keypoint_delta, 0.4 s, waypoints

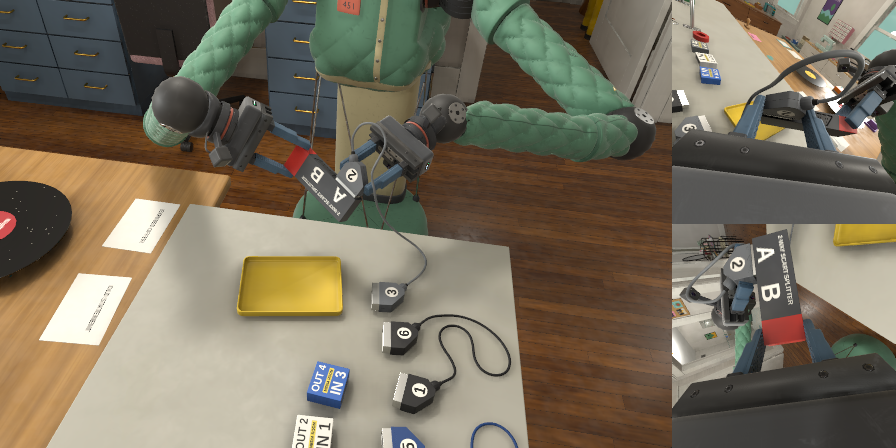R -56 546 792, 86 51 8, -49 85 -20, 50. L 54 540 734, -75 16 -64, -66 -25 71, 50. Camera 715, 2 66 75, 100 -3 0

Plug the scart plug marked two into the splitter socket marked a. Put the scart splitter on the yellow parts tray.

R500500499497502503511486504 L497503500507503492495498506
